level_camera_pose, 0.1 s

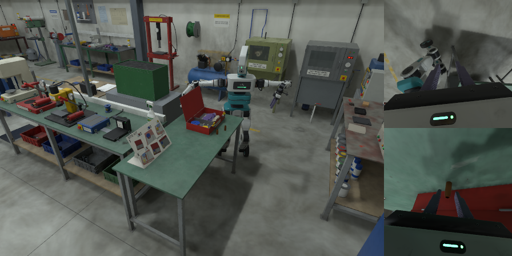R -19 1166 2276, 37 75 -54, 83 0 56, 44. L 901 1069 2343, -29 95 6, -20 0 -98, 50. Base. Camera 1219, 0 50 87, 100 0 0
R495792819537575446583500556044 L725767836471595506480500402050 B500500500

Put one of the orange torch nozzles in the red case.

R497794817537575445583500556044
